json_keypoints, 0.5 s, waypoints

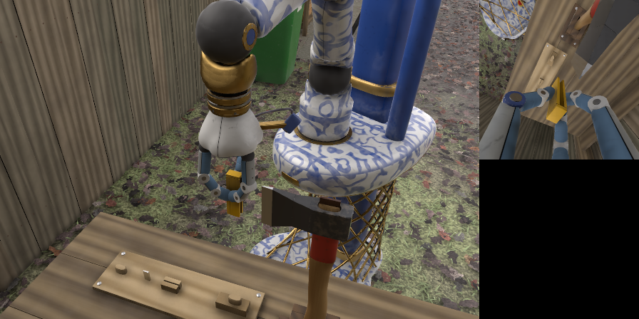R 548 193 1047, -1 0 -100, 89 46 -1, 7, tips 0 -15 145, 3 9 142, -7 8 143. Base. Camera 854 565 1441, -54 -62 -57, -75 66 -1
{"arm": {"points": [549.3, 192.1, 1166.6, 535.5, 186.5, 1046.8, 559.5, 198.8, 1046.5], "thumb": [0.0, -14.9, 145.2], "index": [3.0, 8.6, 142.0], "middle": [-6.6, 8.3, 143.3]}, "base": [0.0, 0.0, 0.000]}

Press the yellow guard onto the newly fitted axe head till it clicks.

{"arm": {"points": [542.6, 209.7, 1166.8, 514.3, 197.2, 1047.2, 566.5, 223.9, 1046.4], "thumb": [0.0, 19.7, 119.5], "index": [-27.4, -15.7, 106.2], "middle": [27.5, -15.8, 105.4]}, "base": [-0.1, -0.2, 0.000]}
